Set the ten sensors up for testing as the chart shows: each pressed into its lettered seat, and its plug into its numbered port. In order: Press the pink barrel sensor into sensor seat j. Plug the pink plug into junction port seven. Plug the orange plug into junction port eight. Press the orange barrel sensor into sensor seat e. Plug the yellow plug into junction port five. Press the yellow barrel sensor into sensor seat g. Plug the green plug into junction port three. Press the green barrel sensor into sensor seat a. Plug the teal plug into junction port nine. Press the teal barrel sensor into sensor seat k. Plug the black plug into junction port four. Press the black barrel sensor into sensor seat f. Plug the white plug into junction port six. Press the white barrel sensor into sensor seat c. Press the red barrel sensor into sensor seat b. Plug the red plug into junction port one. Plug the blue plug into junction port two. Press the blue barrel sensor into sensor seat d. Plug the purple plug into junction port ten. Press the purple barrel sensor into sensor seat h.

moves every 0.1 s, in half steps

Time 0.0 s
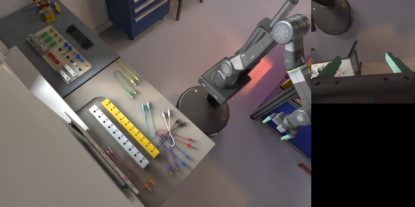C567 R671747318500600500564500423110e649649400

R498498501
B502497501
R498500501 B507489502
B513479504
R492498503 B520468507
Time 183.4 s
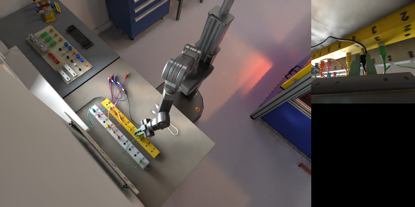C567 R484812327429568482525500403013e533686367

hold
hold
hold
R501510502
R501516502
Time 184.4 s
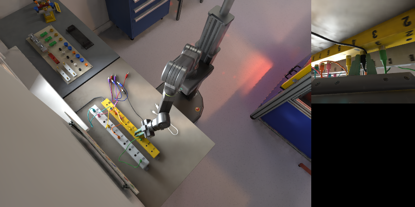C567 R484814327428567481525500403013e532689365

R501498502
R501496502
hold
hold
R501496502500500500515
hold
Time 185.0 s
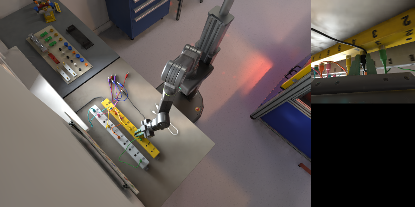C567 R484814327429568482525501403013e532688366

hold
hold
hold
hold
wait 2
R511486504
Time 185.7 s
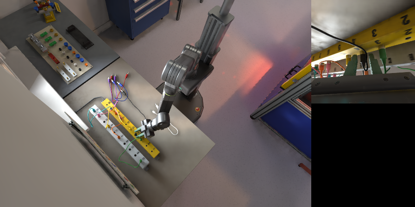C567 R484813327429568482525500403028e532687366

R529460508
R545430516501498502500
R551408524507496502500
R535412536519490505500
R505434549537482509500
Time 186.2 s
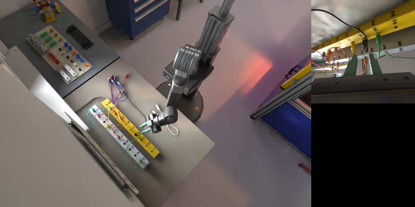C567 R493798330429568482528504404028e545673376

R478458557548476511500
R467470563553472510500
R467476565556472508500
R468478567558472506500
R470480566558472504500
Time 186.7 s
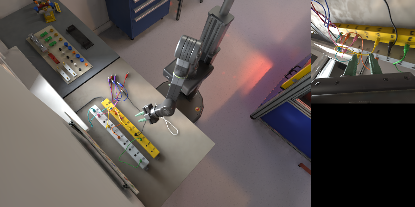C567 R486787348426567498548551429028e545666384

R470484566558474501500
R468488567560474497500
R468492567561474494500
R470494566561474491500
R470498566560474490500
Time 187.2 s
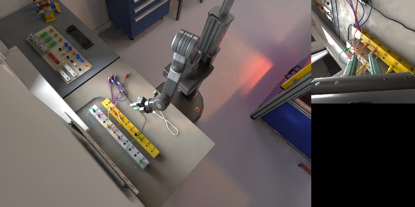C567 R479785363426566514562574474028e541664389

R470502566559476485500
R471506567558476481500
R472508566559476478500
R474510568558476474500
R474514568555478470500
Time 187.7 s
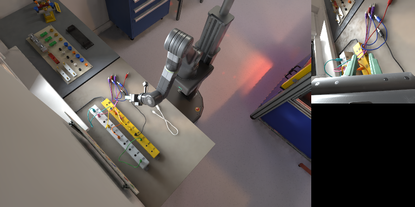C567 R471786381432565533573562528028e534666391

R475518567556478468500
R478522567553476464500
R482526569553476460500
R487532562543480465500
R494546542529488475500
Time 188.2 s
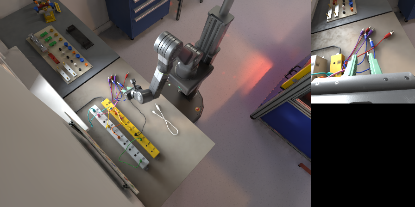C567 R464792398445565552576514564028e523672390

R498542524515494486500
R500522510
R502504503502498499500
hold
hold
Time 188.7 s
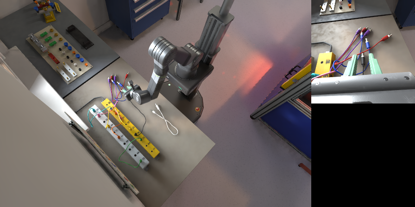C567 R464799403448564556573500568028e518676388

hold
R494528502500502500496
R489558506500506500500
R486572508500506500500
R486568511498506501506
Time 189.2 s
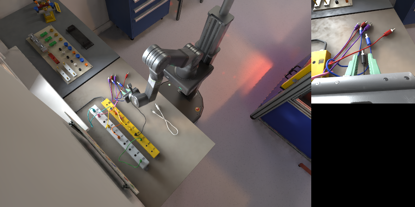C567 R462809403450564558576499566024e512685384

R482554516
R481540522
R489534518
R498532507
R502524499
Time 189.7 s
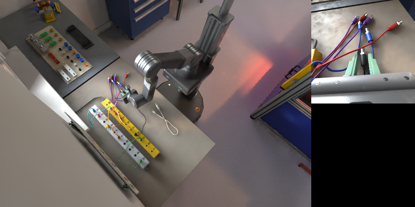C567 R458822407450564559577500564024e502695383

R502514499
hold
hold
hold
R501498502500500500490
R501500502500500500490
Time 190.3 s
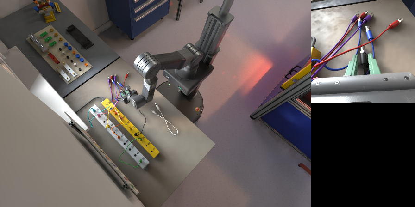C567 R458823407450564559576500564024e501697382

R501500502500500500490
R503498500500500500485
hold
hold
hold
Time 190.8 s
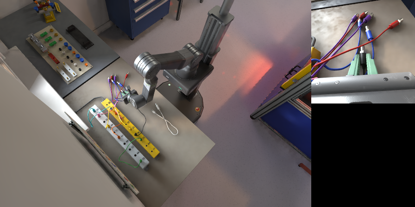C567 R458823407450564559576500564015e502697382

hold
hold
hold
R500492500
R500478500
R501458502
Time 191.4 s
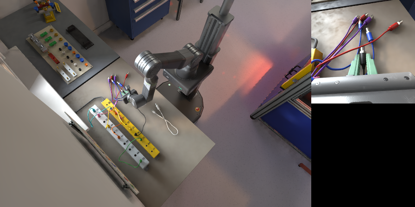C567 R458821407450564559576500565015e502695383

R502442503
R501446502
R503472500
hold
R501500502
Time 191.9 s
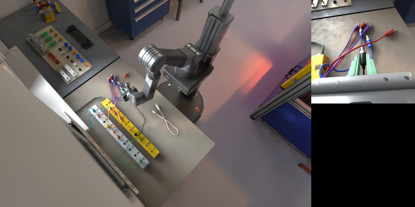C567 R458812407450564559576500564015e507687386

hold
R505496496
R523490477497502500500
R537476459493506500500
R531440454476520501500
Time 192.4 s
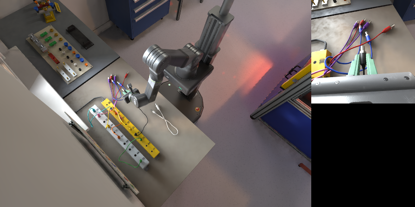C567 R463808401452566557579503562015e512685383

R517406459458534501500
R506390465447536500500
R501394464443532498500
R497404457442528496500
R496414442441524495500
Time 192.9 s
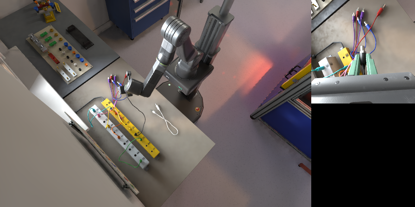C567 R464784392466588534592523532015e531661403

R492430423438520494500
R489442406437518493500
R481458386440514490500
R474470374442510489500
R471484369444508490500
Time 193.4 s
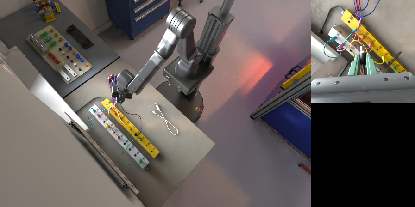C567 R460770365475596486597526504015e536656410

R466492370447508490500
R466502370448508492500
R467512377449510489500
R475538404454516485500
R480570435463518481500
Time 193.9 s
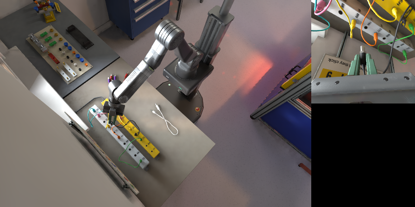C567 R451772332481583447598513484015e525665401

R491600469473516481500
R498612491484514485500
R504594505
R505564506
R504530505
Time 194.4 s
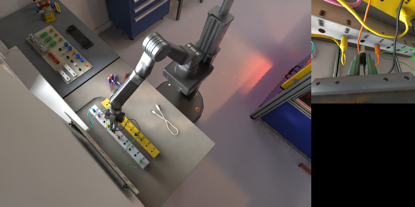C567 R449795328483577438597500474015e512677394

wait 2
R503500500
R503500500
R503500500
R503500500
hold
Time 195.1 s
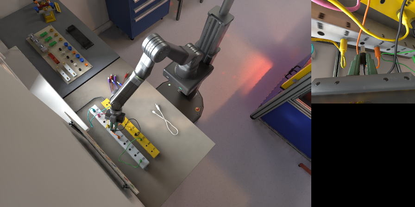C567 R450797328483577438597500474015e511678393

R503500500
R503498500
hold
R501500502499500498500
R501504502
R501510502
R501512502500502500500
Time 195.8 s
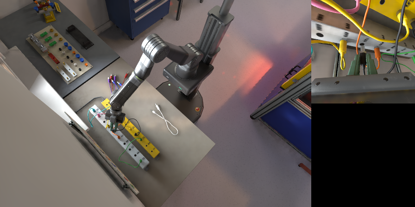C567 R450798328484577438597499474015e510679393

R501512502
R501512502
R501510502
R503506500
hold
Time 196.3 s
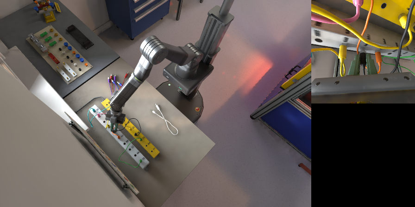C567 R450801328483577438596499473015e509680392

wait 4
R501496502
hold
hold
hold
R503510500
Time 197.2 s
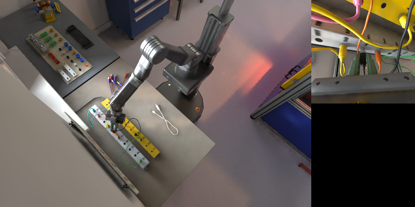C567 R450801328483577438596499473015e509680392

R503522500
R503522500
R501512502
hold
hold
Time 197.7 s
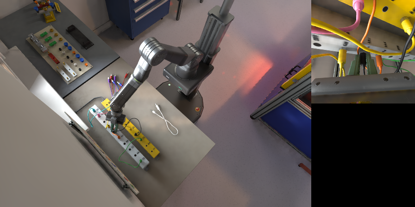C567 R450804328483577438596500473015e508682391

R504500502
R504494502
R504492502
hold
hold
R502494503
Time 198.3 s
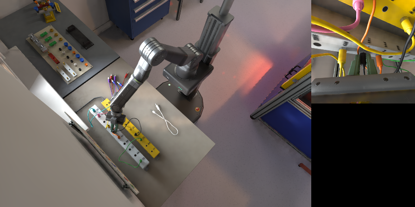C567 R450804328483577439596500473015e508682391

R502496503499500498514
R501502502500500500512
hold
hold
hold
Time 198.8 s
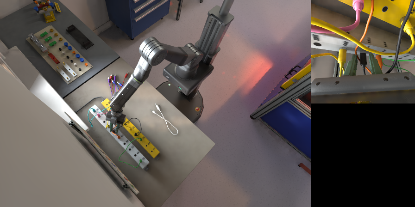C567 R450804328483577438596500473027e508682392

hold
R502496503
R505474514
R509448528
R511424542
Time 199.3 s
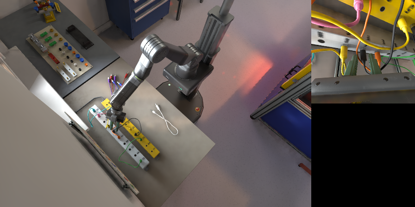C567 R451799331483577438596500473027e510678395

R512414546
R512420539
R510438530
R506466518
hold
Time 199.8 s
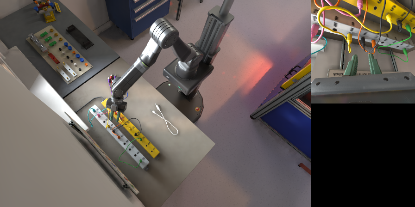C567 R453781340483577438596500473027e519666405

hold
hold
R499524488500498500495
R496550475
R494566469
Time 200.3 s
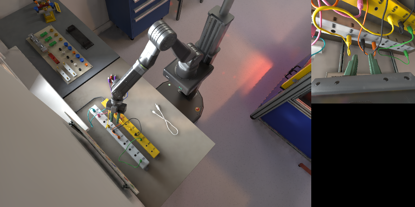C567 R452787337484577438597500474021e516670401

R495562471
R495554474
R497546477
R497534480
R497524482
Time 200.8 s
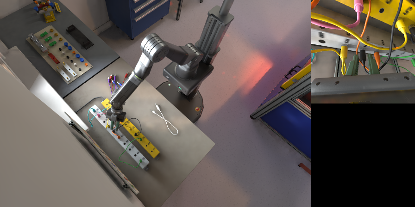C567 R451800331484577438597499474022e509679393

R498514487
R498508491
R500504497
hold
hold
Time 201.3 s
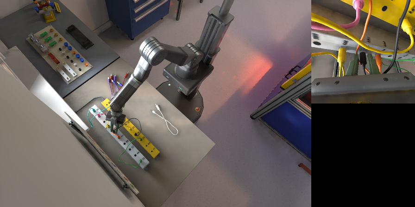C567 R450803328484577438597500474021e508682392

R501498502500500500479
hold
hold
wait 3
R503500500
R503504500
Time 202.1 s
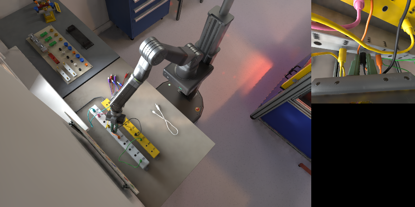C567 R450803328484577438597500474014e508682392

R503508500
R503512500
R503514500
hold
R503512500
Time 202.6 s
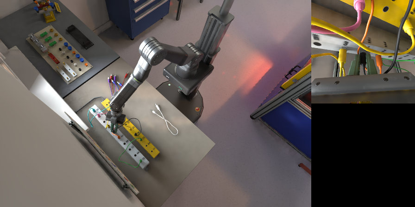C567 R450804328483576437597500474014e507682392

R503506500
R503498500
hold
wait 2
R503498500500500500515
R503498500500500500512
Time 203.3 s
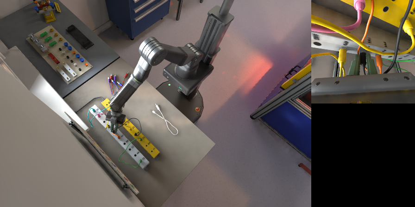C567 R450804328484577438597500474014e508682392

hold
hold
hold
hold
R502496503
R504476515
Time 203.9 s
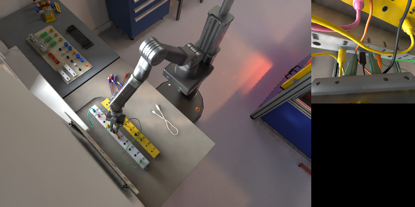C567 R450803328484577438597500474026e508682392

R507452530
R511426542
R514414545
R513420540
R510440530
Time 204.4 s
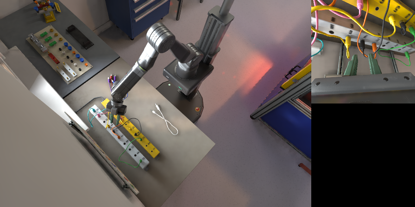C567 R452786338483577438597500474026e517669402

R505466516
hold
hold
hold
R531482501507492500500
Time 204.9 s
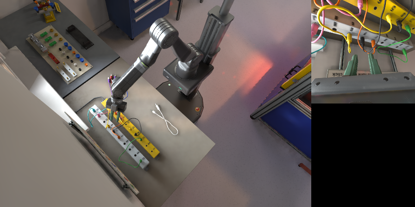C567 R453782340484577438597500474026e519667404

R562462503516484501500
R589444508524476505500
R602438518532470509500
R610446529540468510500
R615466538547468512500
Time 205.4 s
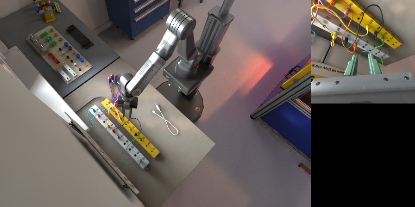C567 R472770342491587452600507494026e539656409

R610502542554468512500
R600534542558470511500
R586560540561470511500
R577574539561470511500
R569584538560470512500
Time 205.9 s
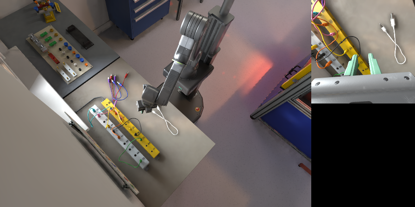C567 R500778354487599503594511531026e550655402

R563586537556468515500
R558582536555466519500
R552576536551464521500
R547572532548462524500
R541568527544462525500
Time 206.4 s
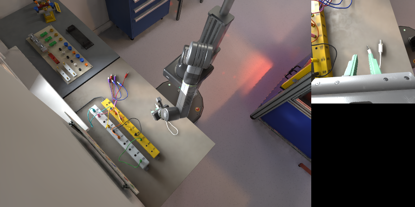C567 R515800363462583542578504563026e558670375

R530566520532470519500
R517562512518480511500
R506538508
R501514504501498502500
hold
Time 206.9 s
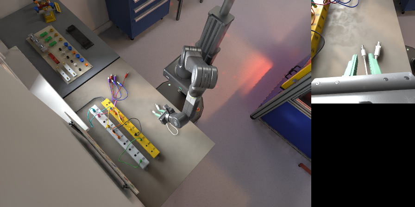C567 R519812365447570547566500575026e564683360

hold
R501498502
hold
R500498503
R498498504
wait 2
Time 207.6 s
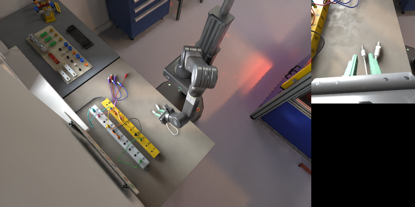C567 R519812366447570547566500575026e564683361

hold
R475524524500492500500
R456548541499486498500
R465552534499488498500
R490540513
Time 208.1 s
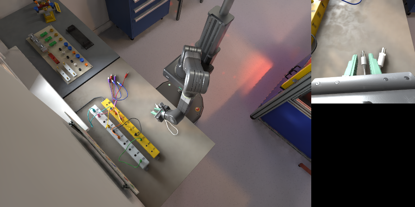C567 R513821371444571543561500579026e557689357

R502526503
R501514502500500500474
hold
hold
hold
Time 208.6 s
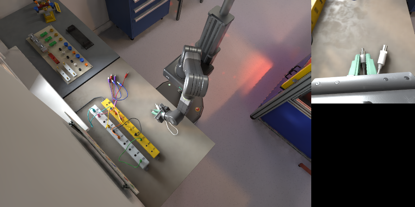C567 R513823371444571543561500579013e556692355

R500496503
R500484503
R500468503
R501450502
R501440502
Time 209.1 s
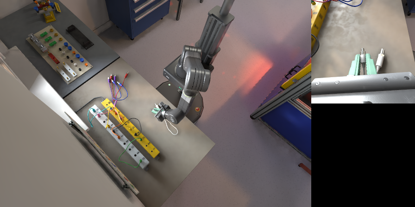C567 R513817371444571543561500579013e557687359

R501458502
hold
R500498503
hold
R500496503497502500500
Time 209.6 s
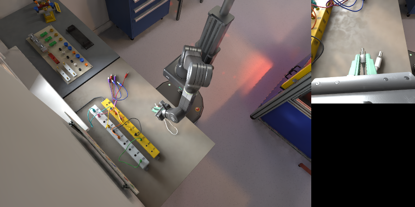C567 R513812371444571543561500579013e558682362

R499478506490512493500
R500456507482522483500
R502434506471528475500
R505424504461532469500
R506424498455534467500
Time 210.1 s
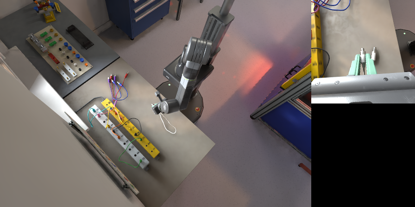C567 R514798372469589533578503563013e555666382

R504432489453532468500
R495444481453530471500
R485452474451530472500
R467458467449532476500
R453462461449534479500
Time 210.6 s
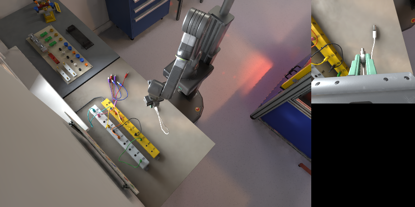C567 R509784365498600493593504536013e552653407

R433468458447534483500
R413470458446536488500
R397474460448536494500
R390480461450536498500
R392496464454536499500
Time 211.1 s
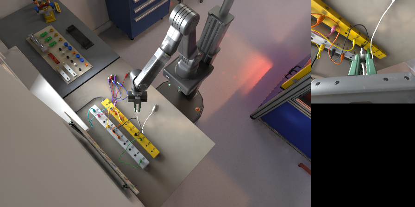C567 R484778354496586449600506501013e540654413

R402516467457534500500
R425550467466532498500
R446582466476528495500
R467606473484520495500
R481614485490514497500
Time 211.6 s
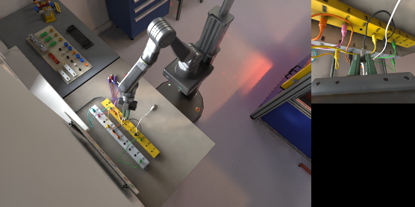C567 R467797346483572433597501476013e517667406

R492592496496508498500
R503562500
R507532502500500500500
hold
hold
